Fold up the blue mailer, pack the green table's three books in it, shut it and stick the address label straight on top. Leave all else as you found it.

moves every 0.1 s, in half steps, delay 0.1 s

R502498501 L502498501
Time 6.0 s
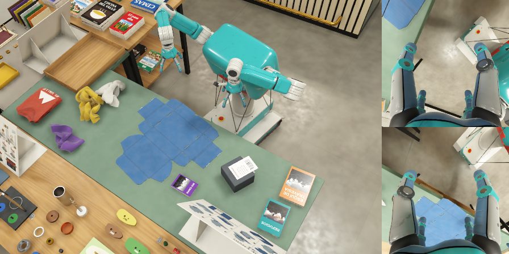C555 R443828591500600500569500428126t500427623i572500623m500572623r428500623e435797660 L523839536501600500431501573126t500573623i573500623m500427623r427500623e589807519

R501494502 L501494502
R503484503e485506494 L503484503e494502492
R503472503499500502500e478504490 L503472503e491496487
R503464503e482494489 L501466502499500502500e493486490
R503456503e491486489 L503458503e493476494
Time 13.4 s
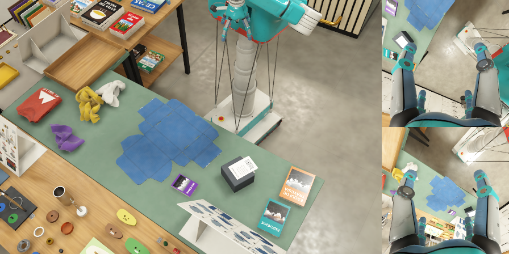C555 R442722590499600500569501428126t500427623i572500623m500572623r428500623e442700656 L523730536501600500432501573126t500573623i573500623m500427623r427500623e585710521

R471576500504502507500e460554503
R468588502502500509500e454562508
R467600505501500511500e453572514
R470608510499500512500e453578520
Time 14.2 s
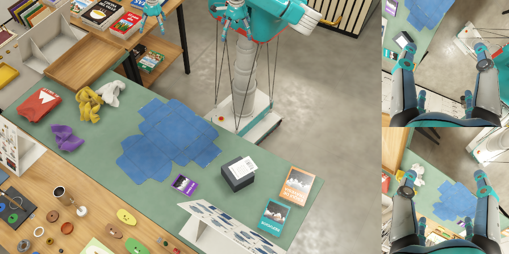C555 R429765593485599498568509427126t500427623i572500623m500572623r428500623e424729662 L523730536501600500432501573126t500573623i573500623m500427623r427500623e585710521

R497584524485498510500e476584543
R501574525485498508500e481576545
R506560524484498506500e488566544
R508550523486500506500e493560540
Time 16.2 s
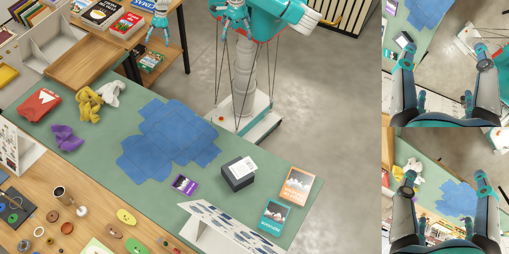C555 R429791602475594477569500427126t500427623i572500623m500572623r428500623e417758680 L523730536501600500432501573126t500573623i573500623m500427623r427500623e585710521

L498500508504500501500
L492504512507502504500
L487510517513506506500
L483514522517508507500
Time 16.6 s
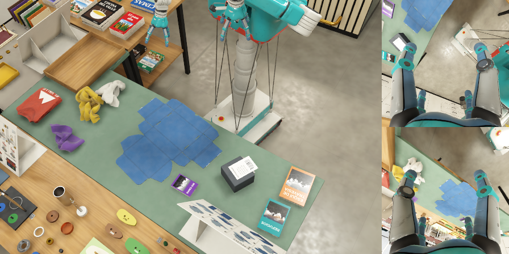C555 R429791602475594477569500427126t500427623i572500623m500572623r428500623e417758680 L522731538499600504433496574126t500573623i573500623m500427623r427500623e585710521

L479516530520508510500e502512494
L477516537525508513500e504512495
L476516543531508515500e502518492
L472514548535508516500e501522490
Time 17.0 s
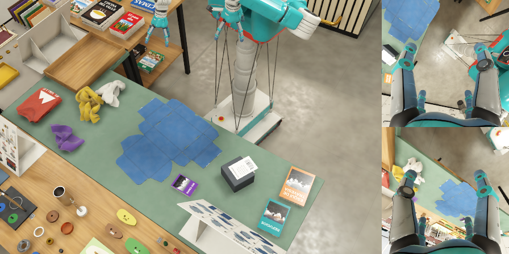C555 R429791602475594477569500427126t500427623i572500623m500572623r428500623e417758680 L517735545492597522438478576126t500573623i573500623m500427623r427500623e584713519

L467510551539506517500e499524489
L465506557545504519500e499530487
L465500559548502520500e501532488
L464492556552498521500e503532488
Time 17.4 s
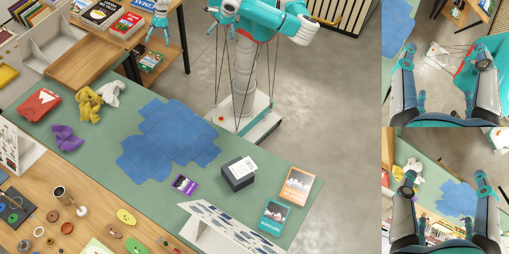C555 R429791602475594477569500427126t500427623i572500623m500572623r428500623e417758680 L509737558482584551446448566126t500573623i573500623m500427623r427500623e584719517

L461484551554494521500e504538487
L458476544558488522500e506540487
L457470534561484521500e508542488
L455464519562478517500e510544488
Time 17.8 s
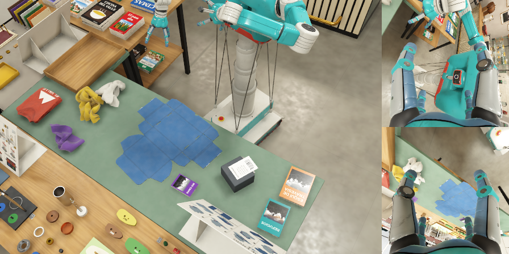C555 R429791602475594477569500427126t500427623i572500623m500572623r428500623e417758680 L499733569466552578453418534126t500573623i573500623m500427623r427500623e585726514

L451462503563472513500e507544490
L447466483563464511500e511546491
L446474464562458507500e515548492
L447486446562454501500e512552493
